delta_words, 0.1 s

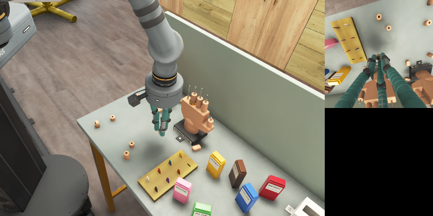R 23 594 498, 1 100 0, -94 0 34, 16. Base. Camera 682, 3 71 70, 100 -4 0

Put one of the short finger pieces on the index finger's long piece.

R right 20 up 47 away 5 tipaway 0 close 5 B500500500
